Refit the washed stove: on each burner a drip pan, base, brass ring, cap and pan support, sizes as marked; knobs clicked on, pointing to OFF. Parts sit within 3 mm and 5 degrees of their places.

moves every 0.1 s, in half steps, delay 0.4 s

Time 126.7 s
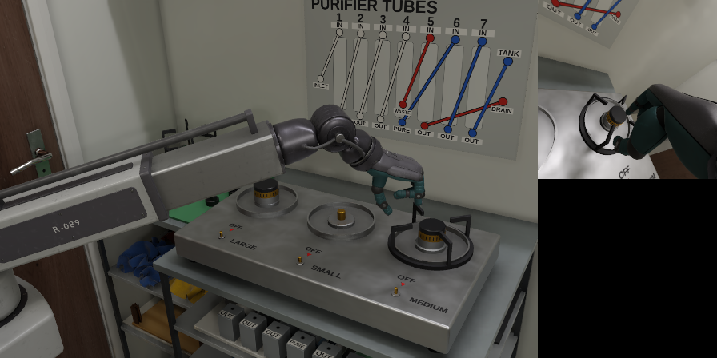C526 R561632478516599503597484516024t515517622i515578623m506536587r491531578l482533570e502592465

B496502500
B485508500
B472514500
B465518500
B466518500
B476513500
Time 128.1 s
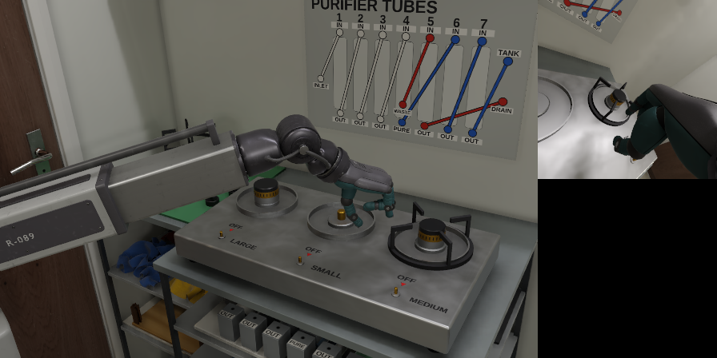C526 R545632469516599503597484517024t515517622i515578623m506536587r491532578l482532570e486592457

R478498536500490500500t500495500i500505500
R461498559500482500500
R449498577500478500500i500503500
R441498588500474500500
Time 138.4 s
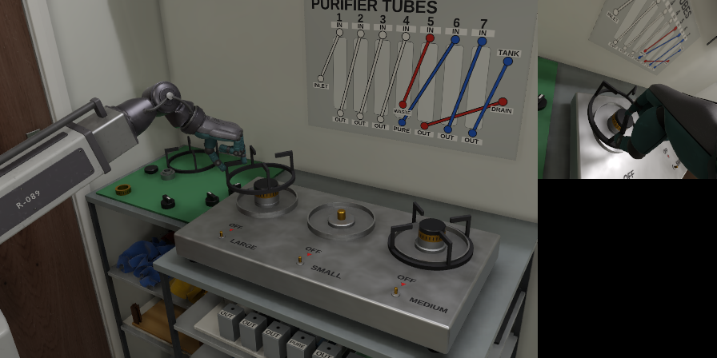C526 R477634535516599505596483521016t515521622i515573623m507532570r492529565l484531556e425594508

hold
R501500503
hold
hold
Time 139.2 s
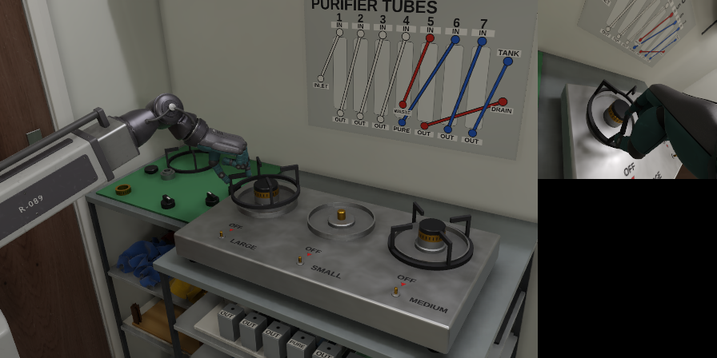C526 R478637534517599504597483518016t515521622i515573623m507532570r492529565l484531556e425598507

R498512504501504494500
R496516503503504490500
R496516500501502489500
R498514499
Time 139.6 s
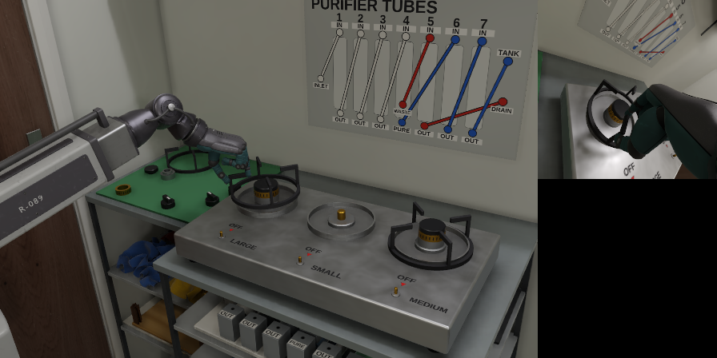C526 R478638534518598503597482518016t515521622i515573623m507532570r492529565l484531556e425599508

R502510501
R506508501
R508506502501500503500
R508502502499500506500
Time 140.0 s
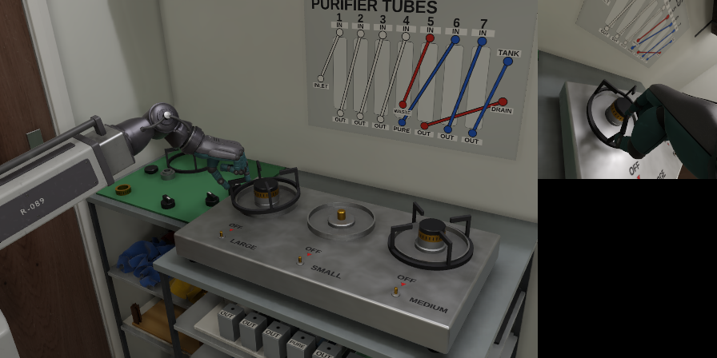C526 R477641534523597504596477516016t515521622i515573623m507532570r492529565l484531556e422603507

R508498502498500508500
R506496501498500508500
R503496499499500506500
hold
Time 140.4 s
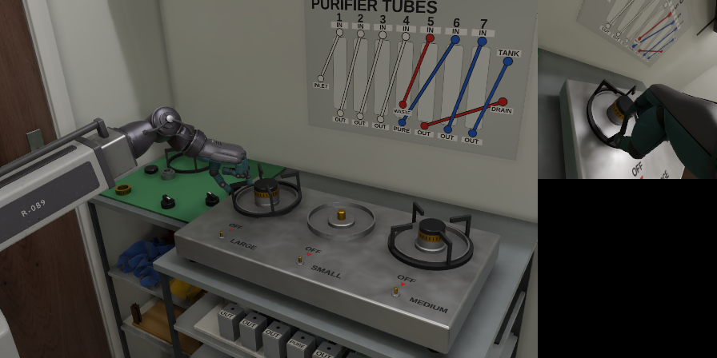C526 R478643535520598503597480516016t515521622i515573623m507532570r492529565l484531556e424604508

hold
R502498501
hold
hold
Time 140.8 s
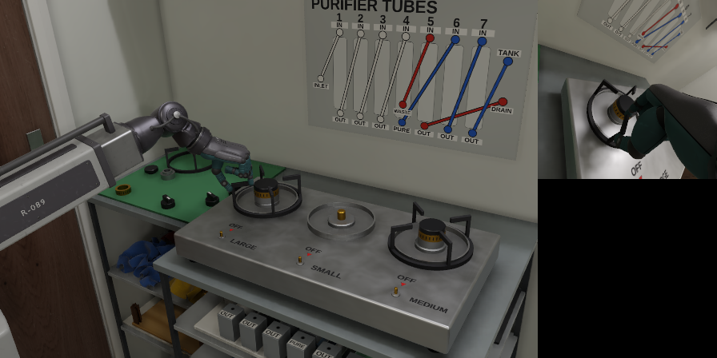C526 R479643535515599502597485516016t515521622i515573623m507532570r492529565l484531556e426602509

hold
hold
R499500502
hold
R500498500
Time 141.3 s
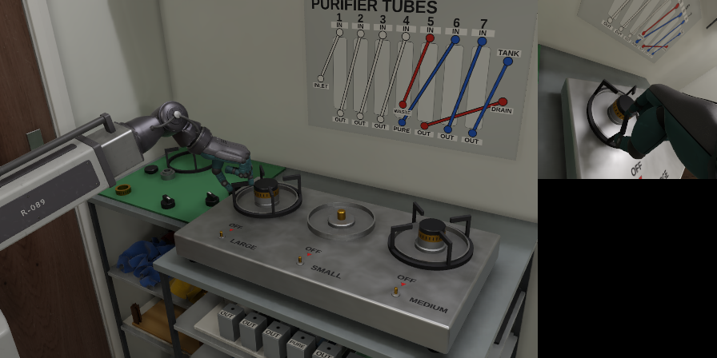C526 R479643535515599502597485516016t515521622i515573623m507532570r492529565l484531556e426602509

hold
hold
R502500501
R503502499502500501500
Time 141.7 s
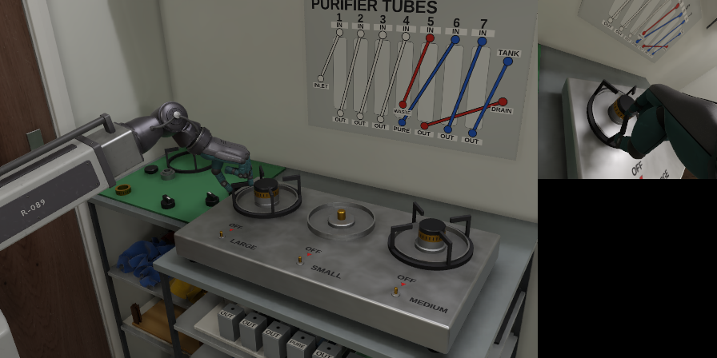C526 R479643535515599502597485516016t515521622i515573623m507532570r492529565l484531556e426602509

R501504498
R500504500
R500502500
R502500501
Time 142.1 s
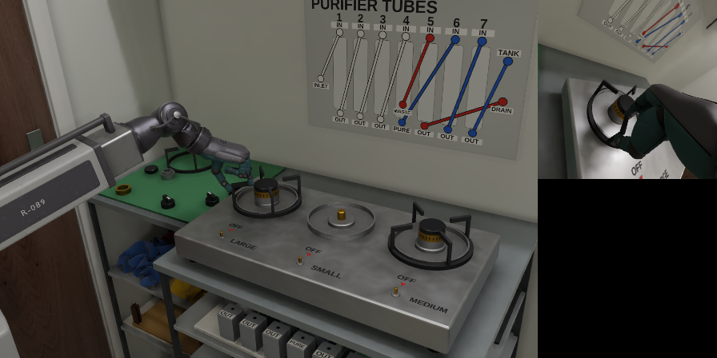C526 R479643535515599502598485516016t515521622i515573623m507532570r492529565l484531556e427602509

hold
hold
R502502501t505532488i505467490
Rt501511498i501489499r500500499
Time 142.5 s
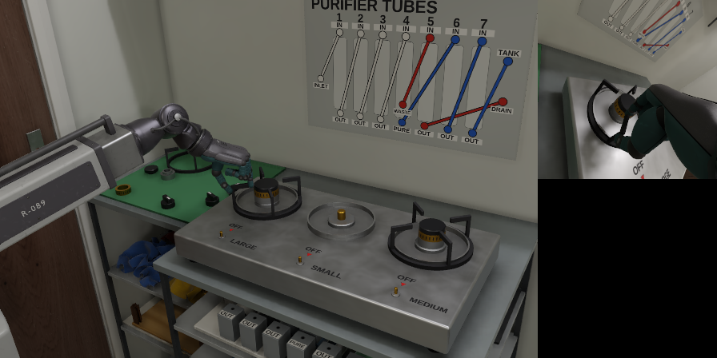C526 R479644535514599503598485516016t514521622i515573623m507532570r492529565l484531556e427603508

Rt499500500i498500500r500501500
Rt499500500i497501500r499500500
Rt499500500i498500500r500500499
Rt500500499i499501500r500500499
Rt500498499i499503499
R502500501t501495499i499506499m500500504r500500503l500499503
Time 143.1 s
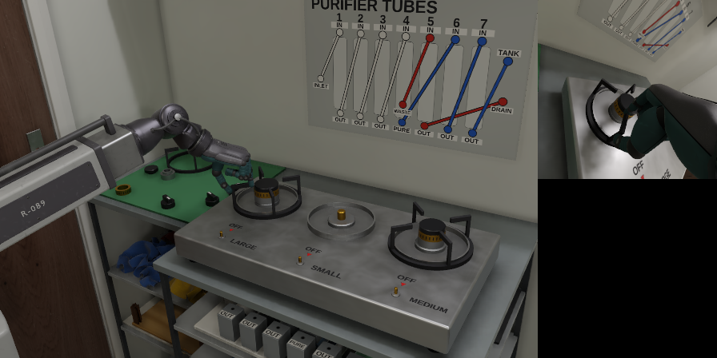C526 R479644535515599503598485516019t514519622i516575623m507532570r493529565l484531556e427603509

Rt501497500m500501506r499501507l499500508
Rt501500501i499507500m500503510r499501505l499500507
Ri499507500m500502509r499500503l499502510
R503500499t500502500i499508500m500502506r500501503
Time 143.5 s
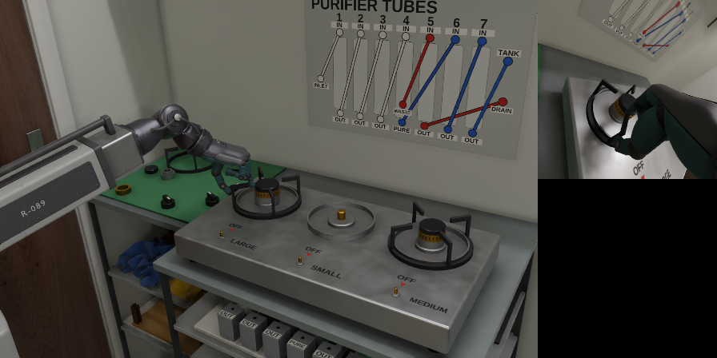C526 R479644535515599503598485516021t514517621i515575623m507532570r493529565l484531556e426603508

Ri499509500r500501503
Rt500501500m500501503r500501503l500501503
Ri499509499m500501503r499501503l500501502
R504496500i499510499
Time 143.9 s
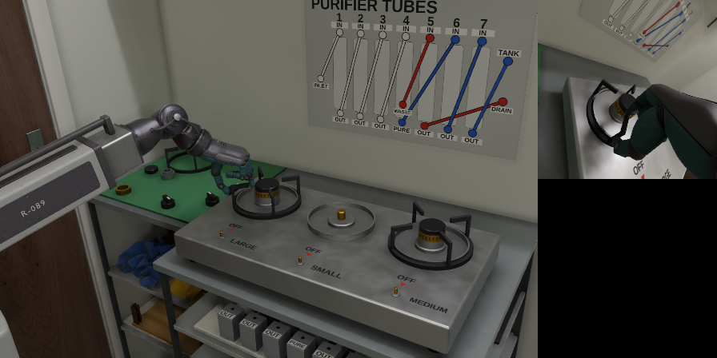C526 R478644535515599503598485516024t515516622i515576623m507534580r492529572l482531565e426603508

R504488500m499501503l501500502
R504474500i499510499r500500501l501500501
R503460504i499510499
R496450512i499509499m500500501
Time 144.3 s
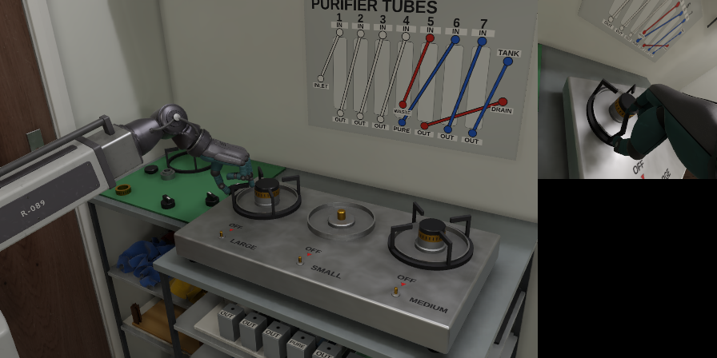C526 R478644535515599503598485516024t515517622i515577623m507535584r491531577l481532569e426603508

R487446525499502502500i500502499
R466462550498504504500i500494500
R450482575500506504500i501491501
R441500588500508504500
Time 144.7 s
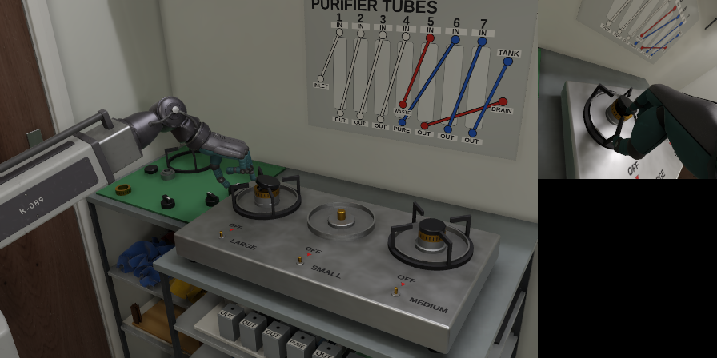C526 R478636535515599503598485516029t515517622i514587622m506536586r491531578l482532570e426596509

R440510590500508504500i500496500
R438518589499506506500
R438522589499506506500
R440524590500508504500
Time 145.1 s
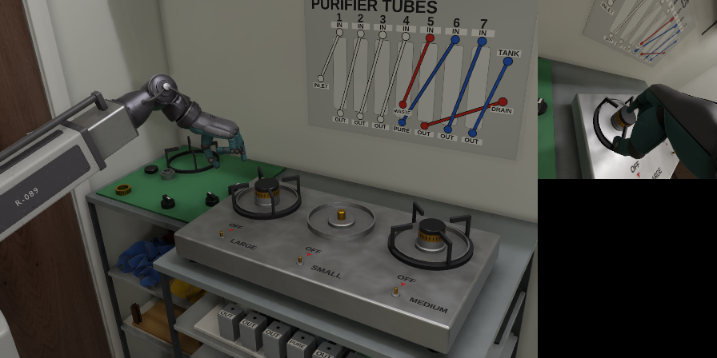C526 R468631549512599502599487512026t515517622i515580623m506536587r491531578l482532570e419591523

R441524588500508504500
R439528587501506507500
R442528587502506505500
R442530587500506504500
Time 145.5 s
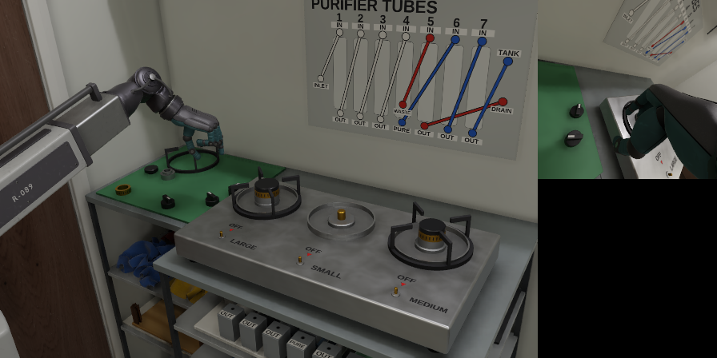C526 R456635566510600501599490507024t515517622i515578623m506536587r491531578l482532570e410593542

R442532587499506506500
R442532587502506505500
R443536585502508505500
R444540583500508504500
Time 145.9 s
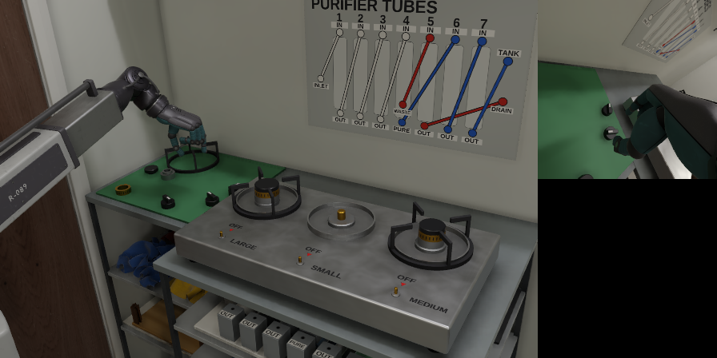C526 R442640586507600500600493502024t515517622i515578623m506536587r491531578l482532570e400597561

R445544580500506504500
R451552569502504505500
R463556555502504505500
R480548532
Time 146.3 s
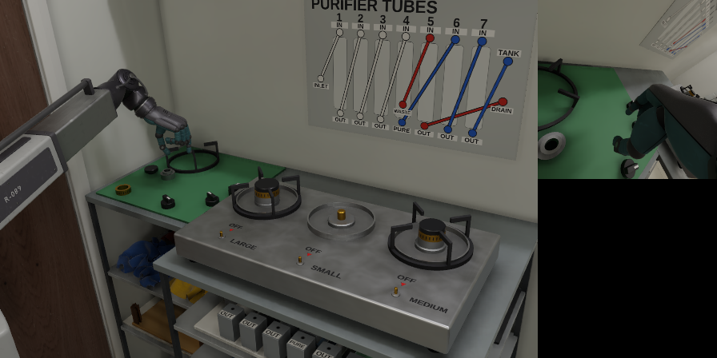C526 R429648604503600500600497496024t515517622i515578623m506536587r491531578l482532570e391603580

R494532511
R500518500
R501506498500500500500
hold
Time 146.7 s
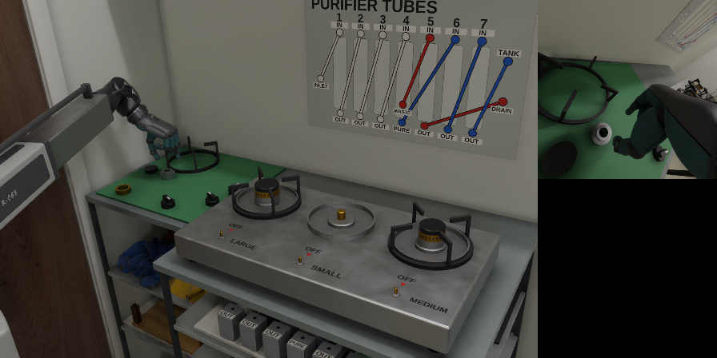C526 R419661619500600500600500492024t515517622i515578623m506536587r491531578l482532570e385612593

hold
hold
hold
hold
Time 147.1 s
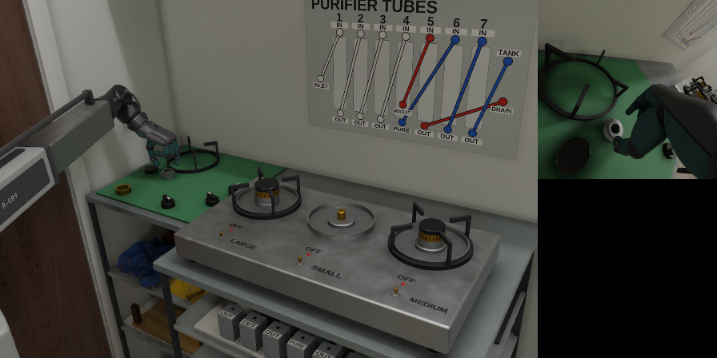C526 R419663619500600500600500492024t515517622i515578623m506536587r491531578l482532570e384614593

R503498499
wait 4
Rt500497501i501504500m500502504
Rt500489501i503512499m499512519
Rt500480501i506520498m498539534
Rt500477499i505521496m499560530
Rt500483499i503515497m501549517
Ri504507498m502531503
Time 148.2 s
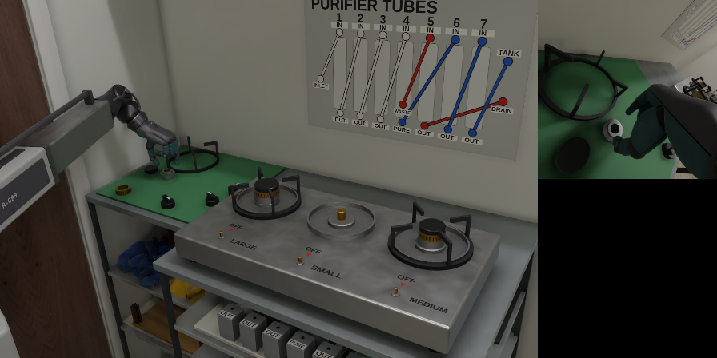C526 R419663619500600500600500492028t515516623i516580623m506537589r491531578l482532570e385614593

Rm501515499
Ri502500500
R503502499t500501500i500499501m500498500
R503510504t500505500i500496502m500492500
